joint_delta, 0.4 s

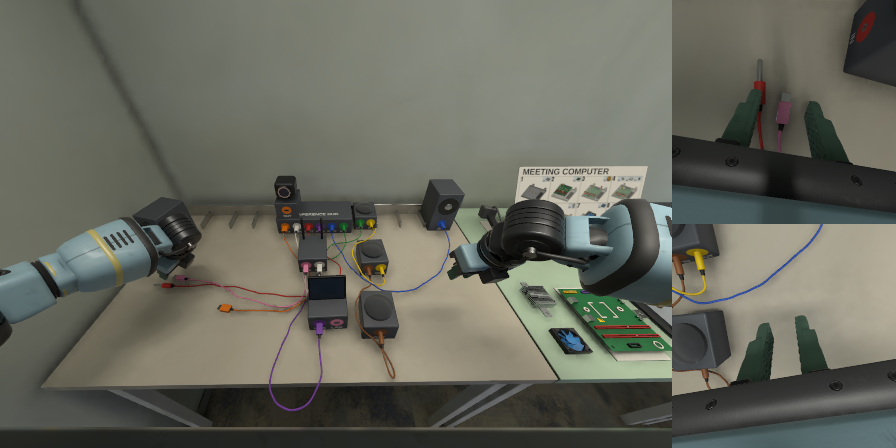R joints 100 65 -96 124 -110 73 55, 435 -284 172, 34 4 -94, 12 -99 0, 24. L joints 80 51 -87 79 -134 86 111, 536 488 63, 14 56 -82, 97 -24 0, 45. Torso joints 506. Base. Head 0 40. Camera 113 0 591, 76 0 -64, 0 -100 0

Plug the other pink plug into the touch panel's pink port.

R500500500499500500499500 L484474499464495490515482 B500500500
